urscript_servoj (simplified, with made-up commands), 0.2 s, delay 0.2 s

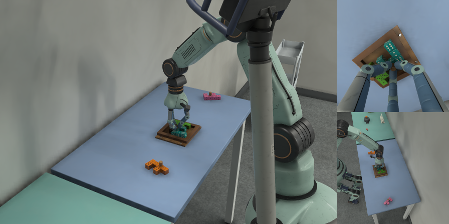R joints -1 16 107 0 47 -41, 430 11 850, -4 0 -100, 73 68 -3, 8, tips 0 -11 146, 10 7 147, -11 7 147. Torso joints 158. Base. Camera -441 904 1608, 63 -61 -49, -70 -72 0
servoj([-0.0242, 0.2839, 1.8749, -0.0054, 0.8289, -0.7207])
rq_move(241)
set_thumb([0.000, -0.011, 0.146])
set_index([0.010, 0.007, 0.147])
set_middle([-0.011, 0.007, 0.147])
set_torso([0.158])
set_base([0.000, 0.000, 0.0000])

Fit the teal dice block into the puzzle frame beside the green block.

servoj([-0.0235, 0.2798, 1.8752, -0.0050, 0.8335, -0.7192])
rq_move(255)
set_thumb([0.000, -0.001, 0.141])
set_index([-0.002, -0.005, 0.138])
set_middle([0.002, -0.001, 0.139])
